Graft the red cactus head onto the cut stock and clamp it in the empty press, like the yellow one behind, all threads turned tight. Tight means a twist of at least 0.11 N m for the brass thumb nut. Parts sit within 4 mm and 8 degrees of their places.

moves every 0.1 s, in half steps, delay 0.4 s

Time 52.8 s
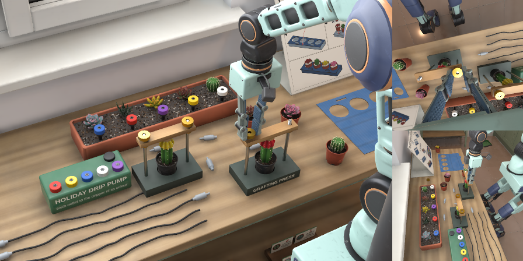C543 R539749522501600501408501460025e584630464

R501500497498622501500
R499500498498620501500
R499500498498620501500
R499500498498620501500
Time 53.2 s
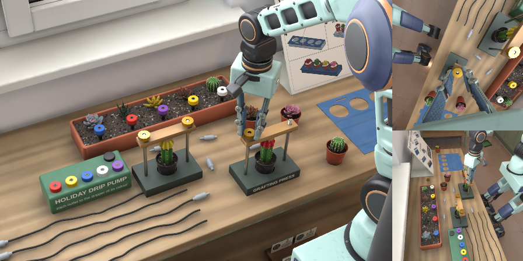C543 R539749522501600500412501547025e583630464

R500500500498620501500
R500500500500606500500
R500500500500568500500
R500500500498534501500
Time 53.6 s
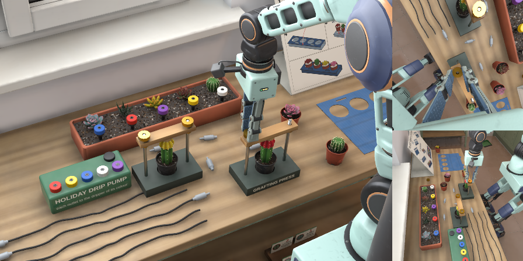C543 R539749522500600500483500598025e582630463

R500500500500522500500
R500500500500520500500
R500500500500520500500
R500500500500520500500
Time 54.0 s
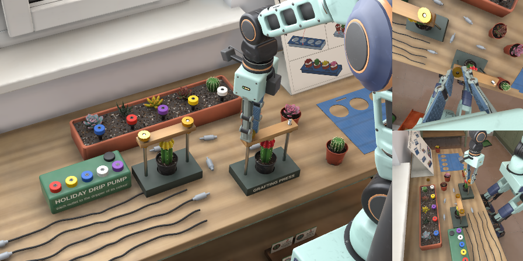C543 R539750521500600500552500585025e581630462

R500500500500520500500
R500500500500520500500
R500502500498520501500e485502492
R500502500498520501500e469502480
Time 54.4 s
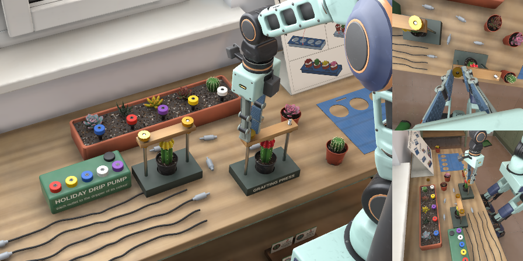C543 R539750521500600500565500576025e581630462

R500502500500520500500e461504473
R500500500500514500500e469504480
hold
R500500500500502500500
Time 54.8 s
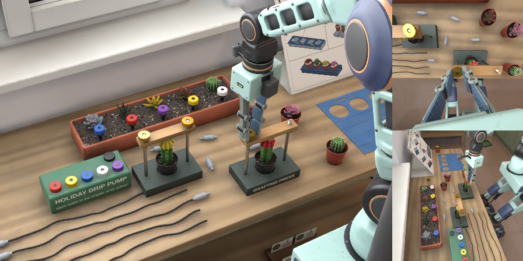C543 R539750521500600500576500565025e580630461

hold
R500500500500500500510
hold
hold
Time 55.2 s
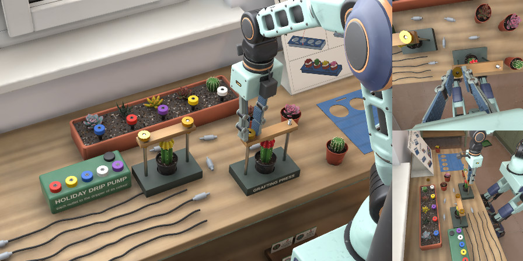C543 R539749521500600500582501557025e574631457

hold
hold
R500500500500470500500
R500500500502420499500
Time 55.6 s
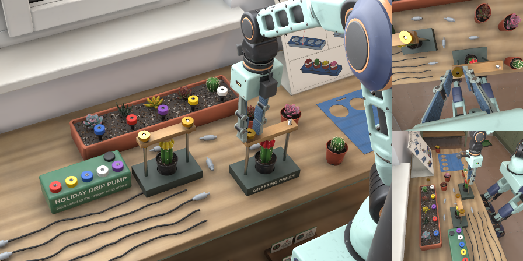C543 R539749521500600500582501557035e574631457

R500500500502390499500
R500500500502382499500
R500500500500380500500
R500500500500380500500
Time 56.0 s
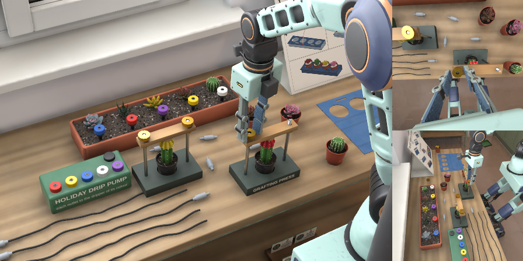C543 R539750521500600499571501570035e574631458

R501500502500378500500
R500500500502380499500
R500500500502380499500
R500500500500380500500
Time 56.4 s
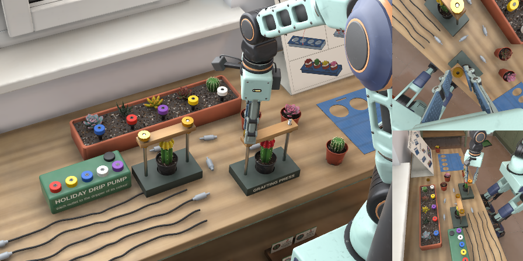C543 R539750521500600500491500600035e577630459

R500500500500378500500
R500500500500380500500
R500500500502380499500
R500500500502380499500
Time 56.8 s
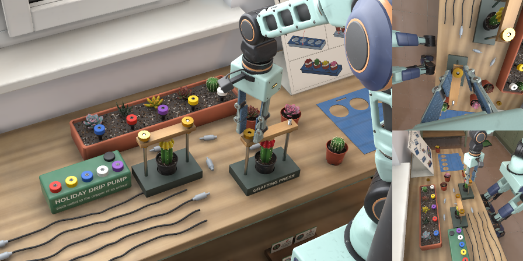C543 R539750521500600500417500555035e579630461

R500500500500380500500
R500500500500380500500
R500500500502380499500
R499500498502380499500
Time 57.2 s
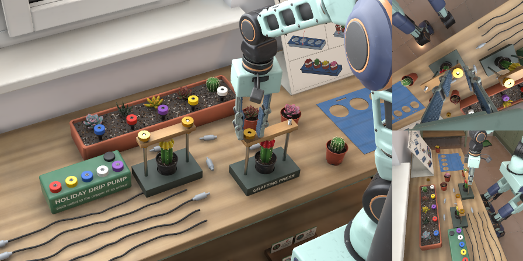C543 R539750521500600500405500469035e580630462

R500500500500382500500
R501500502500380500500
R500500500502380499500
R500500500502378499500
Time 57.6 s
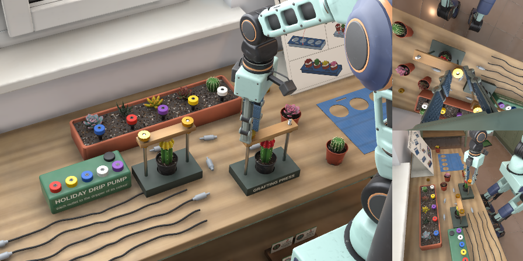C543 R539750521500600501465501406035e582630463

R500500500502380499500e499500498
R500500500502380499500
R497500499500380500500
R501500502500380500500
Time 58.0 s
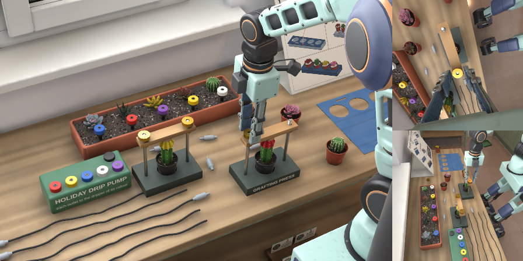C543 R539750521500600500551500414035e583630464

R501500502500404500500
R500500500502448499500
R499500498500474500500
R499500498500482500500
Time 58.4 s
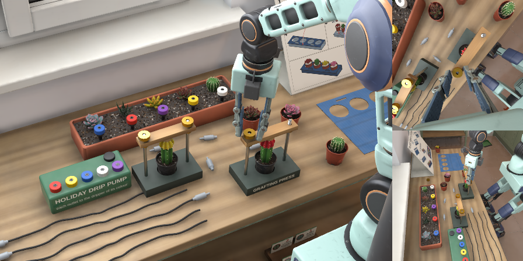C543 R539750521500600500597500475035e583630464

R500500500500484500500
R500500500500484500500
R501500502500482500500
R500500500500482500500
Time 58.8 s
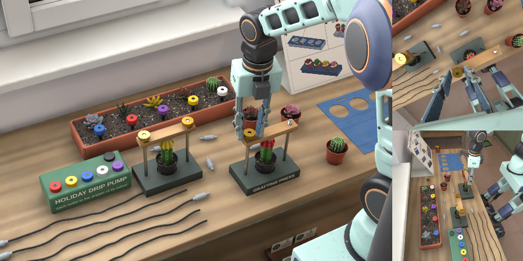C543 R539750521500600500597500525035e584630464

R500500500500484500500
R500500500500484500500
R500500500500482500500
R500500500500482500500
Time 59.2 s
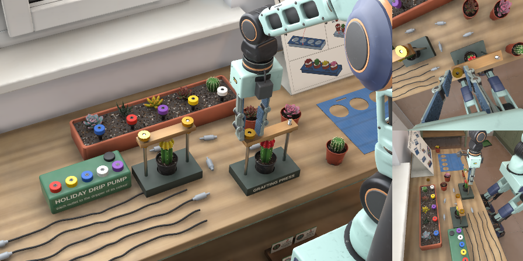C543 R539750522500600500593500537035e584630465

R502500499500484500500e516500510
R500500500500484500500e527502518
hold
R500498500500496500483
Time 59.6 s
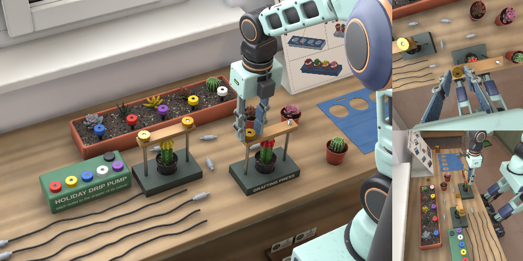C543 R539750521500600500587500549035e584630465

hold
R500500500
hold
R500502500500508500500
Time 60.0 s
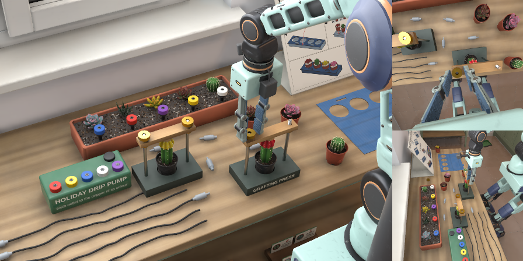C543 R539750522500600500582500557035e587630467

R500502500500550500500
R500502500500596500490
R500502500498616501500
R501502502498620501500
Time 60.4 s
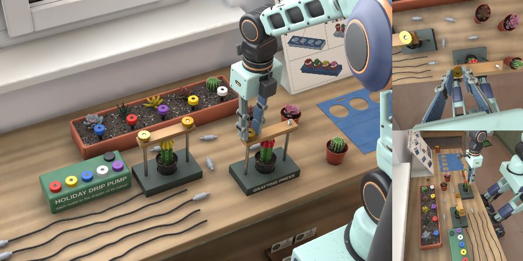C543 R539749521500600500583500556025e587630467

R501502502498620501500
R501502502500620500500
R501502502500622500500
R501502502500620500500
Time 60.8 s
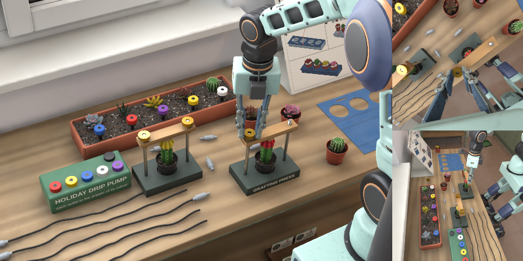C543 R539749521500600500600500502025e587630466

R501502502498620501500
R503502501498620501500
R503502501500620500500
R502502499500620500500
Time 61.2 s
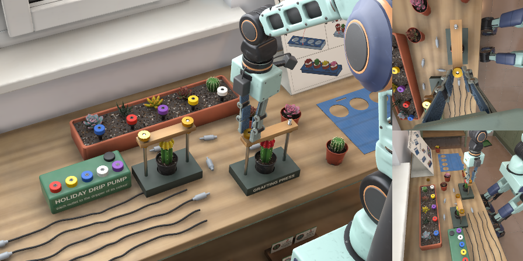C543 R539749521500600500555500416025e586630466

R502502499498618501500
R502502499498620501500
R502502499498622501500
R502502499498620501500
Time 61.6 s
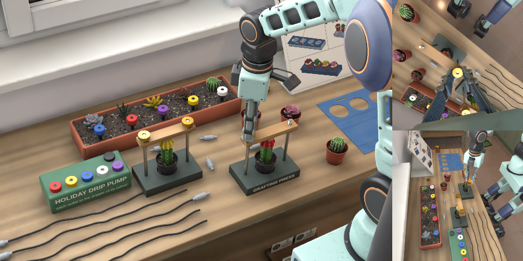C543 R539749521500600501469501405025e585630465

R502502499498620501500
R502502499498620501500
R502502499498618501500
R500502500498620501500
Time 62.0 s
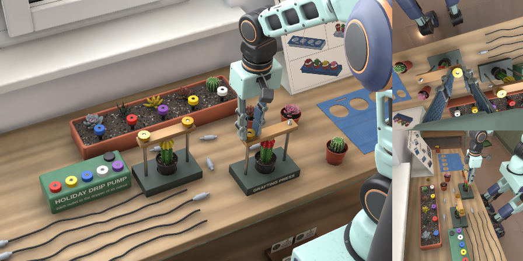C543 R539750522500600501406501465025e584630464

R500502500498620501500
R500502500499620503500
R500502500499620503500
R500502500498622501500
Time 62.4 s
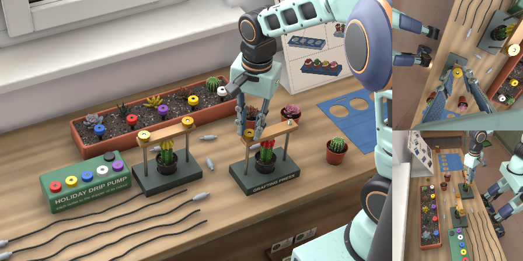C543 R539750522501600500414501551025e583630464

R500502500498620501500
R500502500498614501500
R500502500500578500500
R500502500500544500500
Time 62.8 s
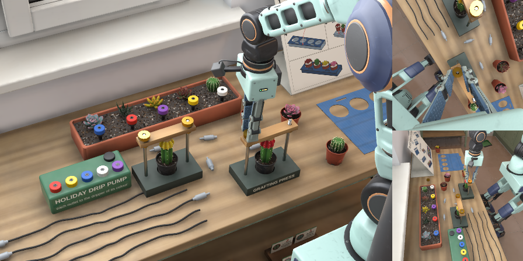C543 R539750522500600500486500599025e582630463

R500502500500526500500
R500502500500522500500
R500502500498522501500
R500502500500522500500
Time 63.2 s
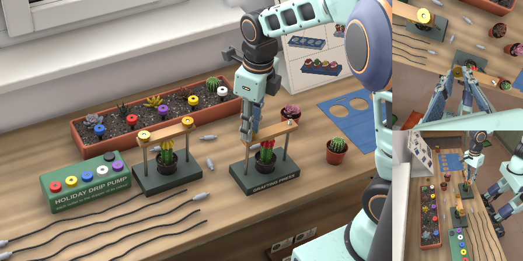C543 R539750521500600500553500585025e581630462

R500502500500522500500
R500502500497522499500e488500499
R500502500497522499500e474502489
R500504500500522500500e463504476
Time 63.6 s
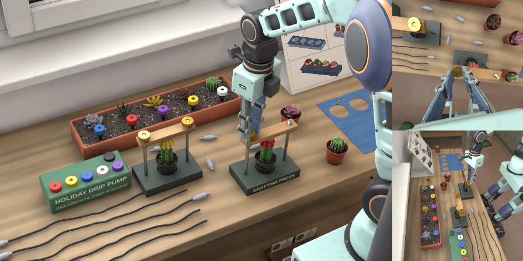C543 R539750521500600500567500574025e581630462

R500502500502518499500e465506475
hold
hold
hold
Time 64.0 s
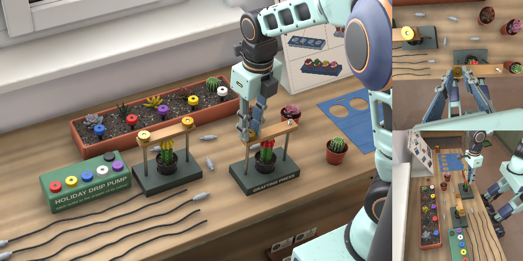C543 R539750521500600499579501562025e579630461

R500502500500500500510
hold
hold
hold
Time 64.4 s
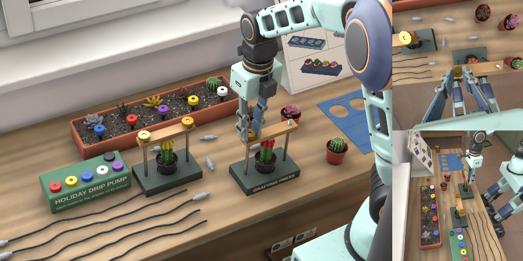C543 R539750521500600500582500557025e575631458

R498500501500476500500
R498500501500430500500
R501500502502394499500
R501498502502382499500
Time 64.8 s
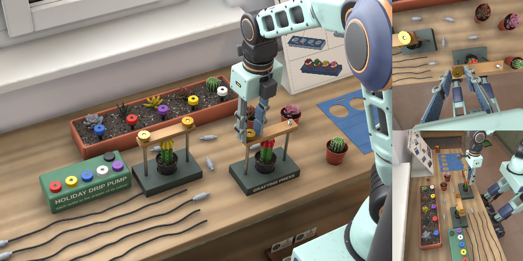C543 R539750521500600500583500556035e574631458

R500498500500380500500
R500500500500378500500
R500500500500378500500
R500500500502380499500
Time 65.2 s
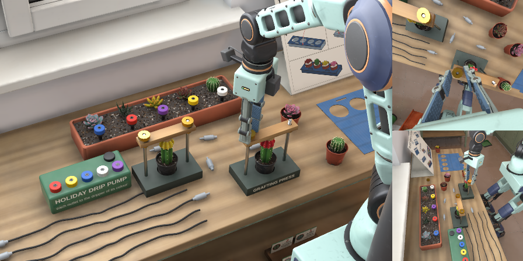C543 R539750522500600500540500592035e575631459

R500500500502380499500
R499500498500380500500
R500500500500380500500
R500500500500380500500
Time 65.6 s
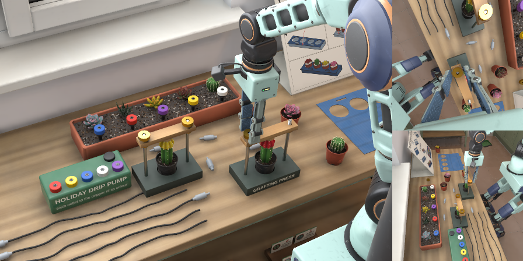C543 R539750522500600500453501588035e578630460

R500500500500380500500
R500500500500380500500
R500500500502380499500
R500500500502380499500
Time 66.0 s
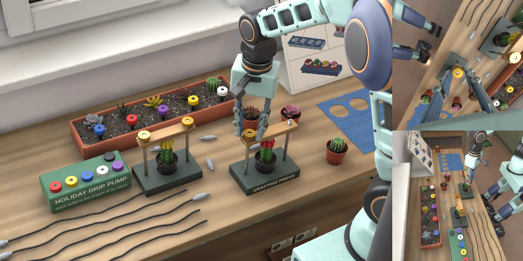C543 R539750522500600500402500518035e579630461

R500500500500380500500
R501500502500380500500
R500500500502380499500
R500500500502380499500
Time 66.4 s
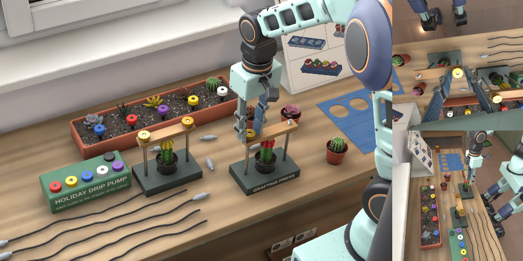C543 R539750521500600500424501435035e581630462

R500500500500378500500
R500500500500378500500e500500500
R500500500502378499500
R499500498502380499500
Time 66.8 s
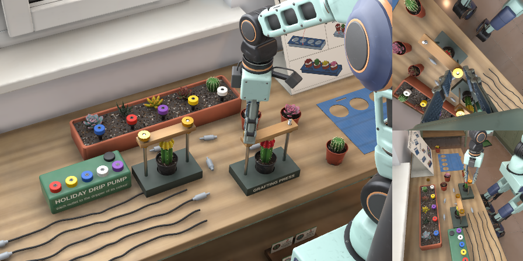C543 R539750521500600500504500400035e582630463

R500500500500380500500
R500500500500382500500
R500500500502400499500
R500500500500438500500
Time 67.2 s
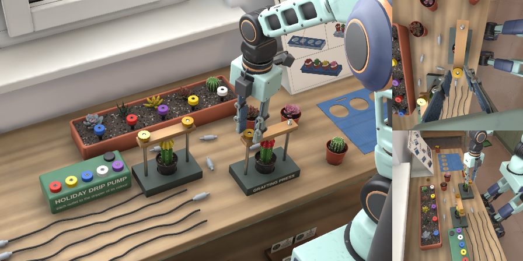C543 R539750521500600500581500442035e583630464

R500500500500470500500
R500500500501482502500
R500500500501482502500
R500500500500482500500
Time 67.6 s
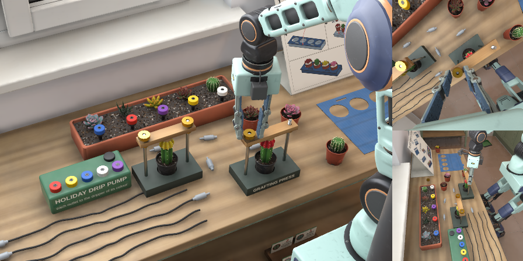C543 R539750521500600500599500516035e584630465

R500500500500484500500
R500500500500484500500
R500500500500482500500
R500500500500482500500
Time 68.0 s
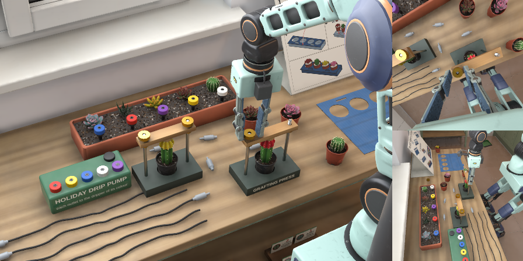C543 R539750521499600500596501529035e584630465

R500500500500482500500
R500500500500482500500
R500502500500484500500e513500511
R500500500500484500500e523500518
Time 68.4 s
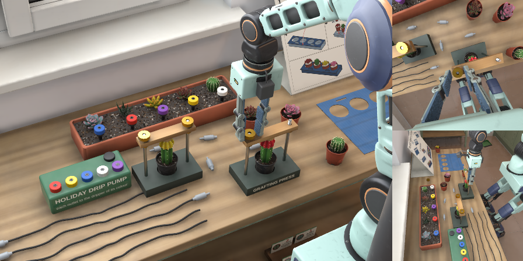C543 R539750521499600500590501543035e584630465

hold
R500498500500496500483
hold
R500500500
